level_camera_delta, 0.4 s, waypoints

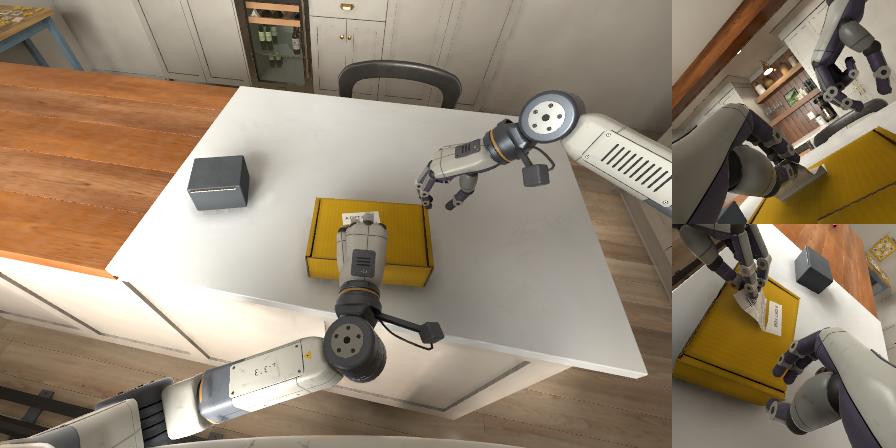R 199 456 408, 0 100 0, -96 0 27, 23, tips 15 28 124, 24 66 125, 6 66 125, -10 40 66, -22 39 60. L 65 464 344, 9 59 80, -6 80 -59, 0, tips 15 -41 124, 23 -51 126, 6 -51 126, -10 -40 63, -21 -39 56. Base. Head 0 52. Camera 592, 0 79 62, 100 0 0

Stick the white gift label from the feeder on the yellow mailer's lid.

R500500499500500500501t500500500i500500500m500501500r499500500l500500499 L502471516512500498500t502492498i500504498m500504498r500500496l500500497 B500500500
